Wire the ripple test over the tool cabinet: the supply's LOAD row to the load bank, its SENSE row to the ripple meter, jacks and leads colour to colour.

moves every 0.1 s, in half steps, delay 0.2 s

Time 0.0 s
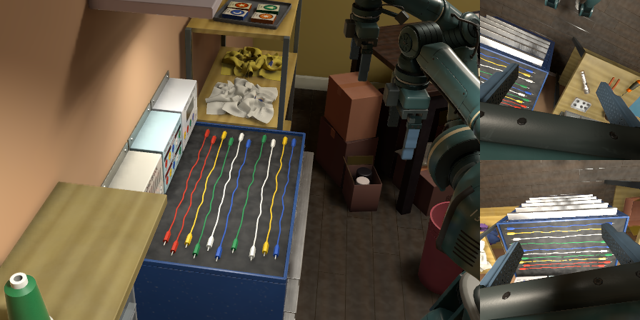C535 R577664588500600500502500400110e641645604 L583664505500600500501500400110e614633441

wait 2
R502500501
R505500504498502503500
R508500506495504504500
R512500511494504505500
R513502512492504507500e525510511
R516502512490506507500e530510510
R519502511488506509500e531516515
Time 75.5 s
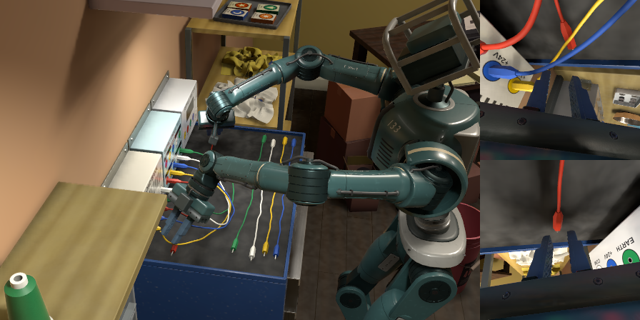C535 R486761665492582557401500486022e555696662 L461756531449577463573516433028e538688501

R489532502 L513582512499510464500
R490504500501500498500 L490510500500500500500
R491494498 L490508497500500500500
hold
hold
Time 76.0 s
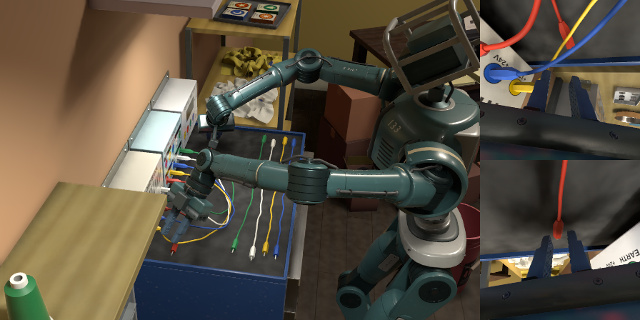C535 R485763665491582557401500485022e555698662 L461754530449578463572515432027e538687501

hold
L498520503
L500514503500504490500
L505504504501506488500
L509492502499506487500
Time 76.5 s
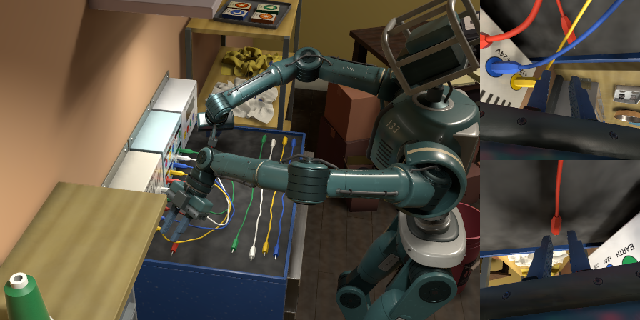C535 R485763665491582557401500485022e555697662 L461754530452579463572512432027e538687501

L514484495501506488500
L515480483
L511486468501502496500
L508498462
L503516462
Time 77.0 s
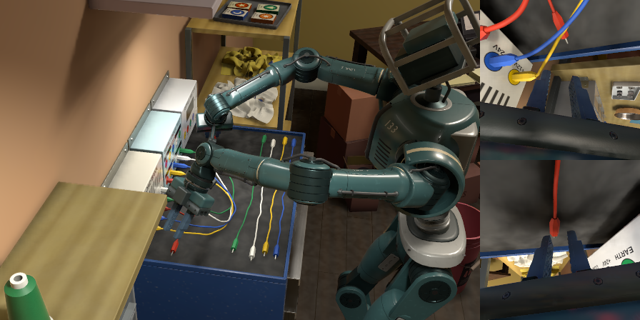C535 R484763665492582557401500485022e555697662 L464750528456583465571507430028e541684496

L498532469
L496546482
L495552494
L495550504
L496546509
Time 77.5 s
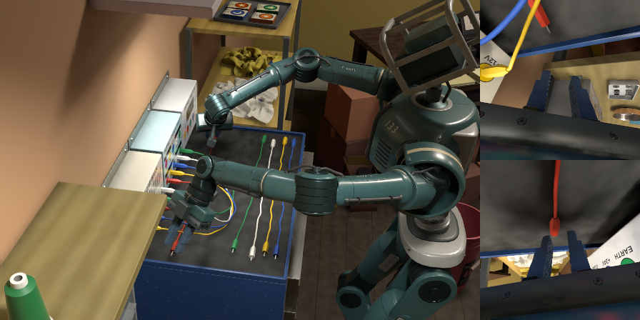C535 R484763665492582557401500485022e555697662 L464757520457583465571507429028e541688492

L495536514
L495524521
L494516528
L495510531
L497510538
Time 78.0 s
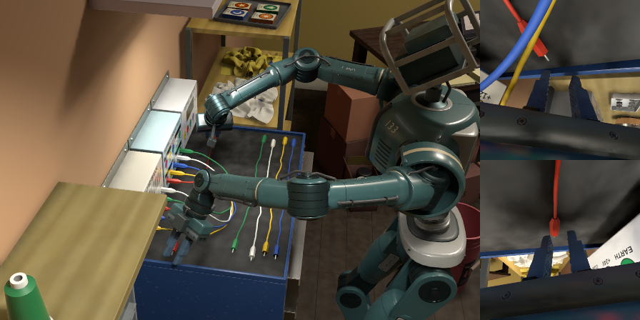C535 R484763665492582557401500485022e555697662 L463766523457583464571506430028e538692497

L497510535
L496502522
L499500514
hold
hold
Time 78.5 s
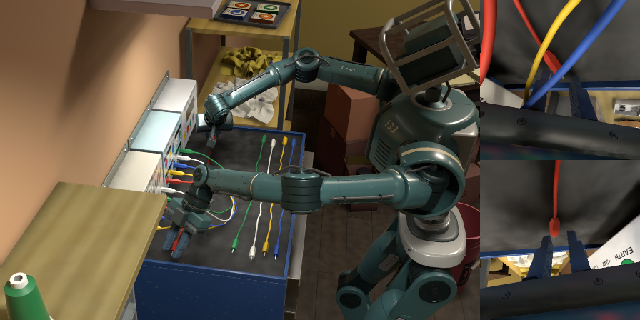C535 R484763665492582557401500485022e555698662 L462768531457583465571507429028e536694502

hold
R504506501 L500494500498498503500
R508512503 L502488501497498508500
R505516504 L503494510498498506500
R502516501 L504502518
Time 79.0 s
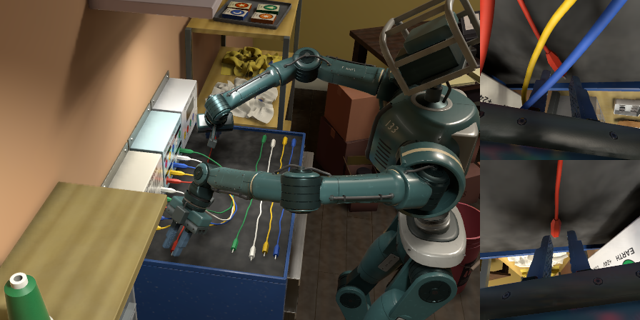C535 R485765665492582557401500485022e555698663 L462767531455582464571508430028e536693502

R500516500 L505504526
R499514502 L505504526
R500510500 L505508521
R500506500499500502478 L502510511
L501510506
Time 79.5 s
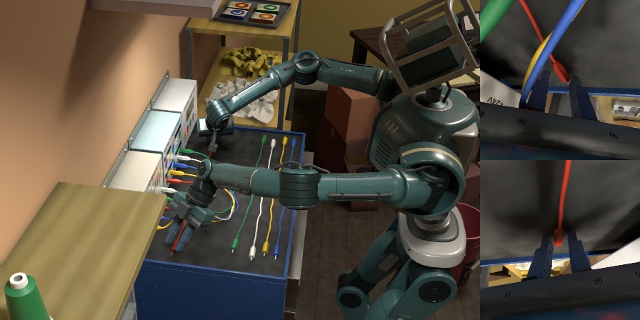C535 R485768665492582557401500485022e555700662 L463768537455581464571509430028e535694506

L500506503
hold
R500500500 L500502500500500500472
R500500497
R499500494 L499502502
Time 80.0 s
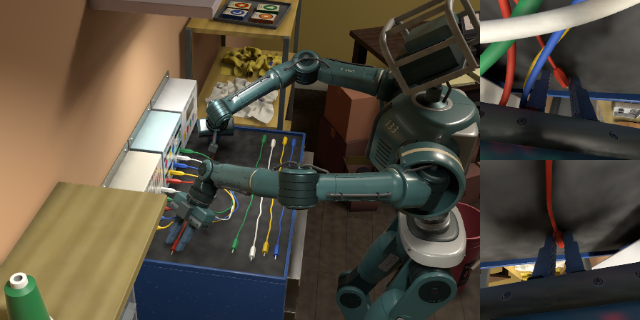C535 R485768665491582557401499485013e555700663 L463769537455581464571509430024e535694506

R499500494 L499502504
R500498497 L501500508
R500496497 L503498510
R501494496 L505496506
R512494494 L513492499
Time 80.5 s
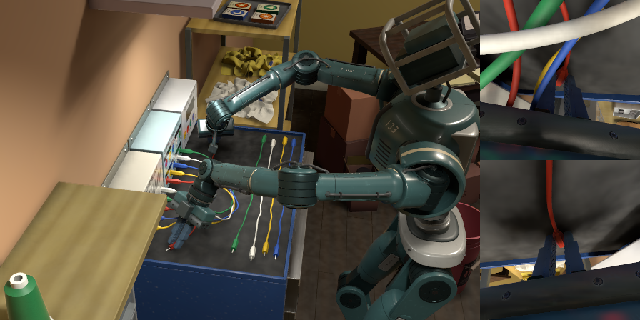C535 R485768664491582556401499485013e555700662 L464769539455581464571509430013e535694507

R528494493 L525492496
R546492492e516472532 L548492493e511474475
R560488489e520466537 L564490490e515472466
R575486488e525466543 L575486488
R582484486 L582486486498500499500
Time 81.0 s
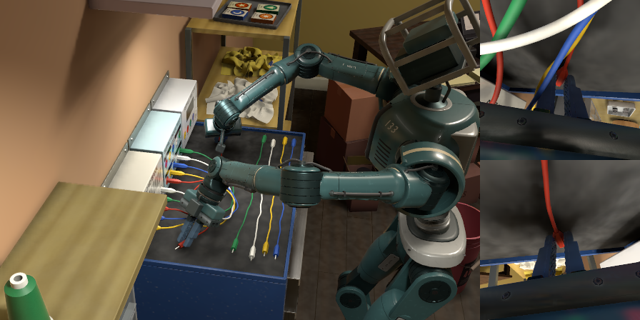C535 R494766662491582556401499485013e558694669 L473766538454581464571509430013e537689502

R587484487 L588484485
R591484485 L592484483
R593484484e530474534 L593484481
R593484484e529474531 L593484481
R589484486e525480526 L590484482
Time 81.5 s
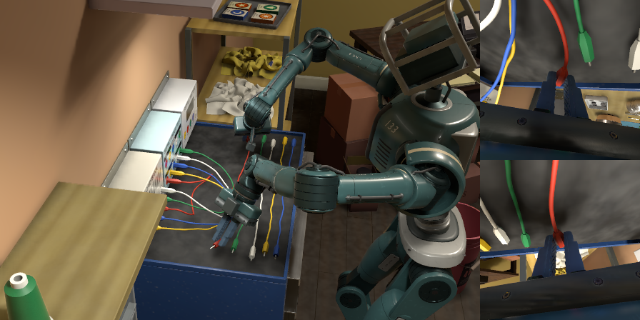C535 R518762658491582556401499485013e566687680 L497762534454581464571509430013e544684490

R579484486 L582484486
R549484491500498500500 L550486492498500499500
R518486496500494500500 L517482497498504499500
R500480497501490498500 L498474506498508499500
R492474497501486498500 L492464514498512499500
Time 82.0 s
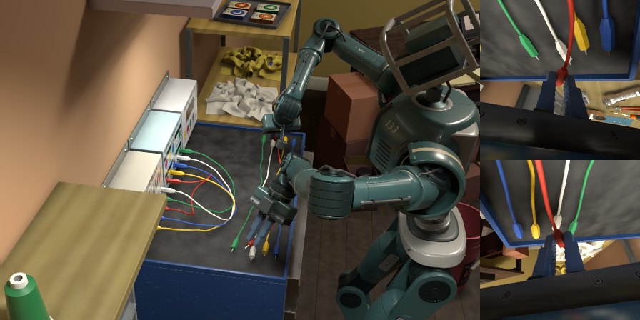C535 R535757655490582556401499483013e571683685 L514757531454581464570508429013e548681483

R482472494500480500500 L485456527498516499500
R468474494500474500500 L474452538498522499500
R453478493500470500500 L465452544498526499500e501472518
R444482491500466500500 L463452547498526499500
R440484493500464500500 L461456550498526499500
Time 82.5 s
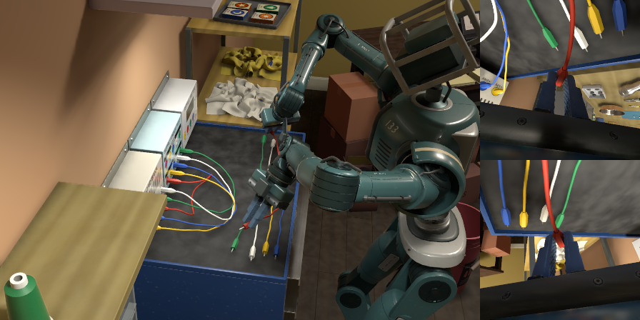C535 R528750653479582553407500463013e573680686 L509746539449581471557506418013e550675485

R439486495500464500500 L458462554498526499500
R435488497500464500500e503494500 L454474556498526499500
R435490497501464498500 L449484559498528499500
R436492500501464498500 L445490561500528500500
R436494500500462500500 L445490561500526500500
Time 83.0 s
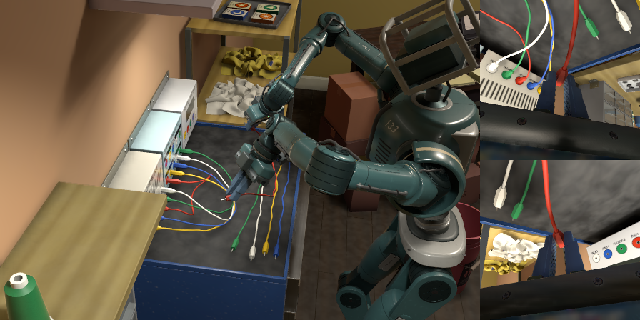C535 R511747652463582543425500434013e573679686 L496737554445582483535504406013e547672493

R436494500500462500500 L446492560497526500500
R437494498500464500500 L448492561497526500500
R438496497500464500500e497508500 L448496561499528502500
R439498495500464500500e497504498 L449496562499528502500
R442500495500464500500 L455498561497526500500
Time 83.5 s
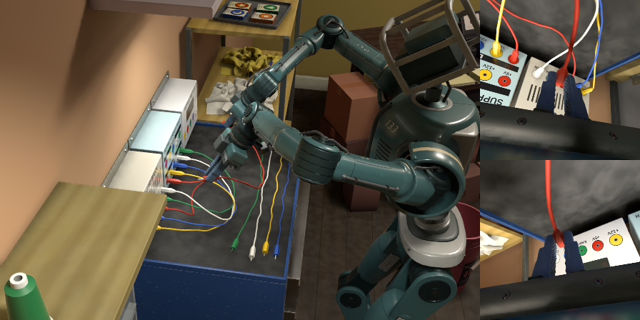C535 R493745652450582528452500412013e573681687 L482735570442582496510502401013e541674505

R446504495500466500500 L459502559498526499500
R455510494500472500500 L463506554500524500500
R464512496500478500500 L467510545499520502500e491512536
R474514498500486500500 L473514530499514502500
R483516503500492500500 L478516516500510500500
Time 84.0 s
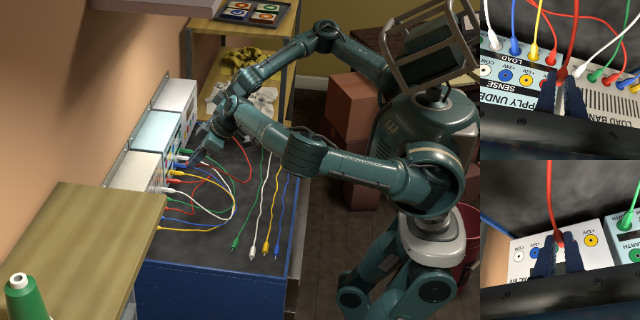C535 R480747650444582512478500402013e570685685 L470736585443582507488500401013e537679516

R489514502500494500500 L484514505
R493508500 L489512502500502500500
R496504499
hold
hold
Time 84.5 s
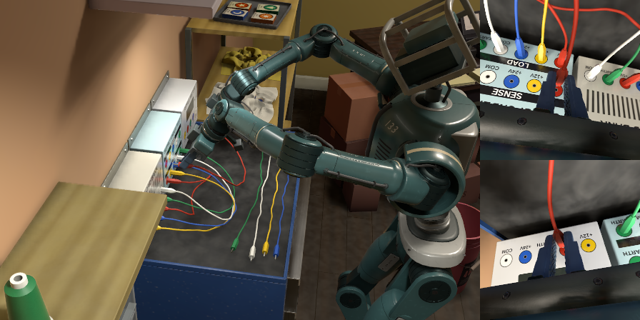C535 R477750651444582510483500402013e569688685 L467740587443582509483500401013e536682519

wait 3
R506498499
R508496499
R506496499
R503498500
L500500497
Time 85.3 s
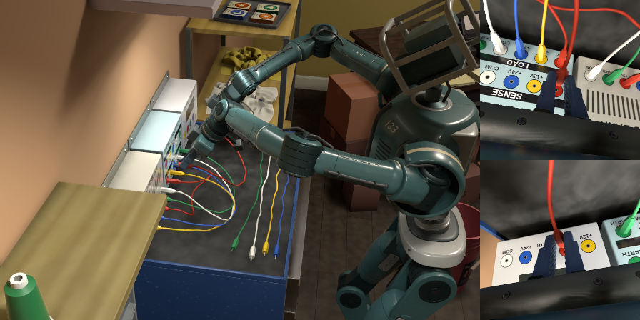C535 R478749651444582510483500402013e569688685 L467739587443582509483500401013e536681519

hold
hold
hold
R496502499502498504500 L489500502
R491502498502498507500 L480500503
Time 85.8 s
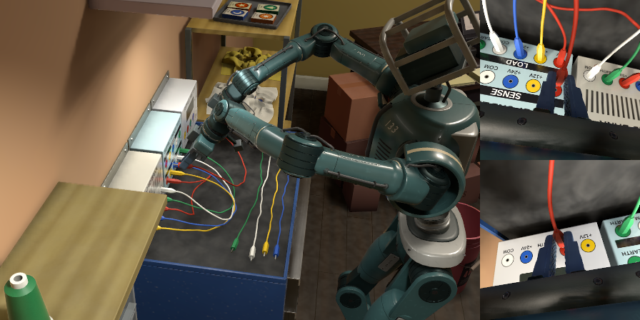C535 R478749651444582510483500402013e569687685 L467739587443582509483500401013e536681518

R491504498 L485500504
R490502500 L494500501
R489500502 L494500501
R487498501 L489500502
R486500502 L486500502
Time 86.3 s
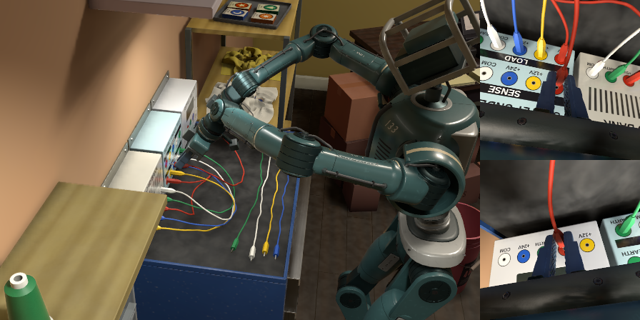C535 R476750650441580510483500401013e568688684 L464739588443582509483500401013e536683520

R486500502 L486500502
R485500504 L485500504
R482500504 L482500504
R476500505499500504500 L476500502502500504500
R472500507501500508500e493498490 L472502501
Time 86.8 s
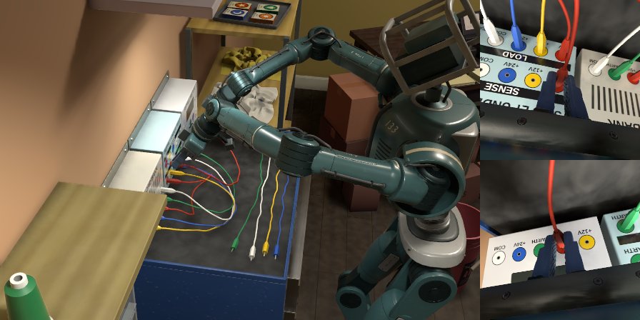C535 R472750651442581510484500401013e566690682 L460739588443582509483499401013e535685523

R471500509e493500490 L467504501502500507500
R467500511501502506500 L464504501
R473500510501502506500 L467504501
R474500508
R486500505500500503500 L480502500501500506500
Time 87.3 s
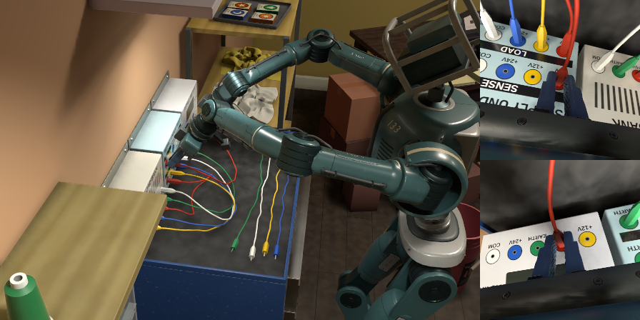C535 R470750651441580510483500401013e565690680 L458739588443582510483500401013e535686525

R496498502499500502500 L492500501500500503500
R502498501500500500500 L497500500
R504498501 L502500501500500500500
R504498501
hold
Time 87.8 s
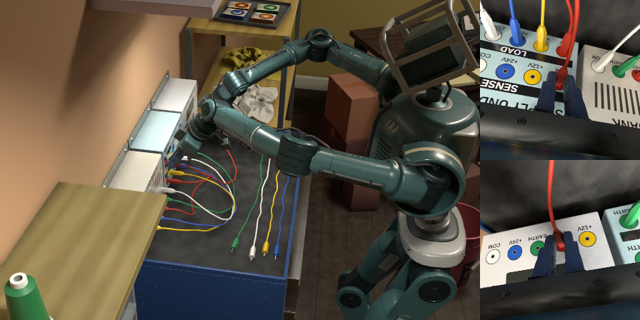C535 R470750651441580510484500401013e566690681 L458739588443582510483500401013e535685524

hold
R500498500 L496500502
R497498500500502500510 L493500502500502500510
R497498500500500500509
R499498502500500500500
hold
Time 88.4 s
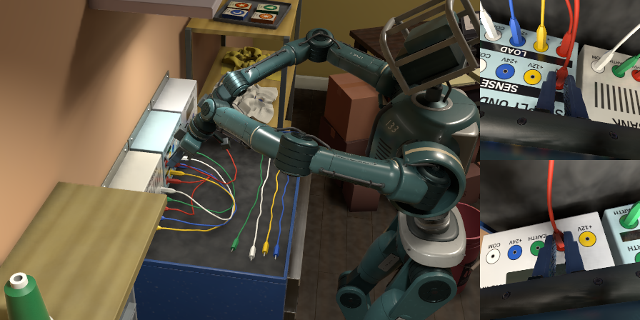C535 R470750651441580510483500401013e565690681 L457739589444582510482500402019e535685525

hold
hold
L501498498
R506496499500502500500 L507494498500496500500
R512490497500504500500 L514490498500494500500
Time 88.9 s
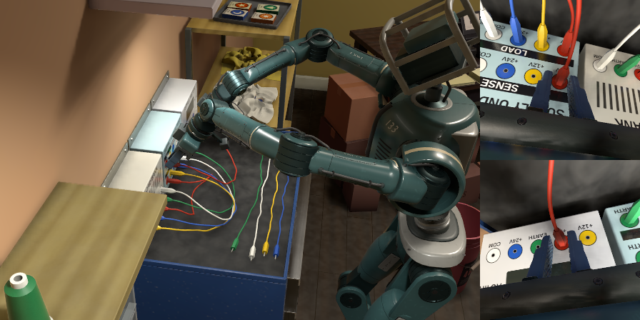C535 R469750652441580510483500401022e565690681 L457739589444582510482500402023e535685524

R521482498500508500500 L524482495500492500500
R530478500500512500500 L533478489500490500500
R540474502500518500500e517470510 L541480478500482500500
R550474507500522500500e521470513 L546484464500476500500
R558476513500530500500e522472514 L551488451500470500500
